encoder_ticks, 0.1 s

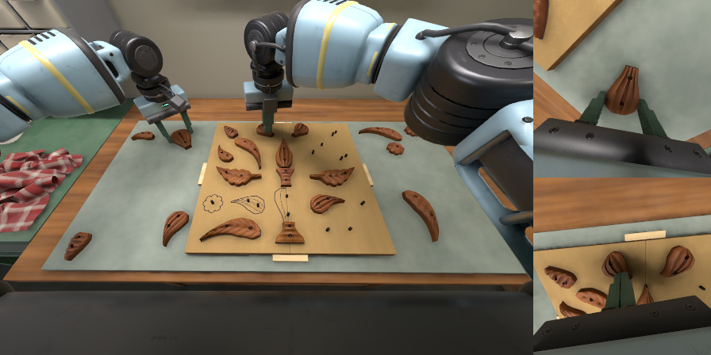R joints 134 0 -104 53 -74 85 44, 626 -4 55, 0 0 -100, 13 -99 0, 0. L joints 125 36 -91 74 91 -89 -104, 631 260 29, 0 -1 -100, -63 78 -1, 55. Torso joints 298. Base. Head 0 55. Camera 219 0 388, 57 0 -82, 0 -100 0
3571,2052,862,2657,1210,3010,2547,0,3470,2460,1012,2886,3083,1030,868,55,298,0,0,2048,2048,2674

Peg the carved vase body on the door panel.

3567,2050,861,2653,1208,3006,2544,5,3468,2458,1011,2882,3082,1031,867,45,298,0,0,2048,2048,2674
